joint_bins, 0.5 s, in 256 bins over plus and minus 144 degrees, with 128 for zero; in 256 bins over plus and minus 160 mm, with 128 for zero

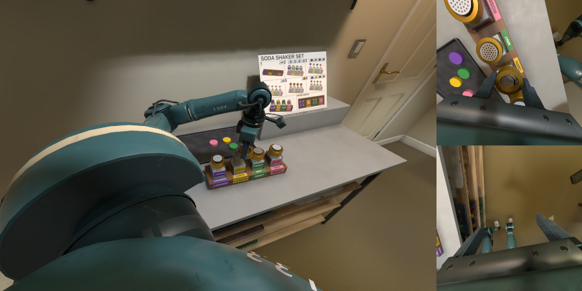R joints 114 39 -101 82 -73 97 -137, 516 -219 280, 0 0 -100, 0 -100 0, 110. L joints 56 65 -47 114 -99 109 163, 400 331 150, -3 4 -100, -86 -52 0, 53. Torso joints 373. Base. Head 54 40. Camera 80 69 511, 45 62 -64, 81 -59 0

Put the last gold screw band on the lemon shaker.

128 128 128 128 128 128 128 255 138 126 113 125 127 133 130 99 127 128 128 128 128 128
